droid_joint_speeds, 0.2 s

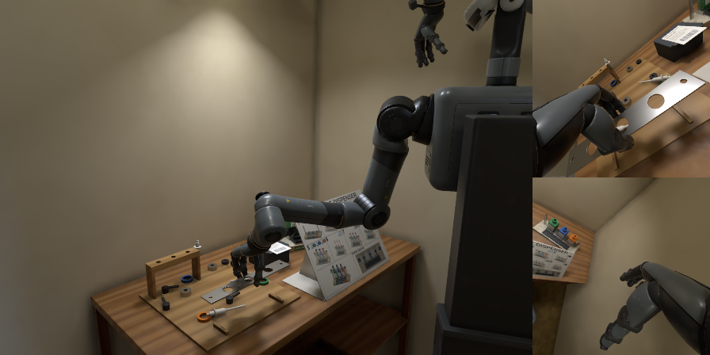R joints 143 30 -80 62 -69 105 -149, 387 117 761, -7 -39 -92, 89 39 -23, 96, tips 17 -13 122, 29 106 123, 6 107 125, -18 107 121. L joints 15 7 129 108 19 -89 -65, -54 600 132, 2 0 -100, -49 -87 -1, 43, tips 17 -18 123, 26 -77 125, 6 -77 124, -13 -42 57. Torso joints 861. Base. Camera -967 267 653, 93 29 -23, 29 -96 -1

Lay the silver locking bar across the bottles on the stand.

[0.00, 0.00, 0.00, 0.00, 0.00, 0.00, 0.00, 0.00, 0.000, 0.000, 0.000, 0.000, 0.000, 0.000, 0.000, 0.000, 0.000, 0.000, 0.000, 0.000, -0.01, 0.03, -0.03, -0.01, -0.02, -0.01, 0.02, 0.70, 0.000, 0.000, 0.000, 0.000, 0.000, 0.000, 0.000, 0.000, 0.000, 0.000, 0.000, 0.000, 0.000, 0.000, 0.000, 0.00]
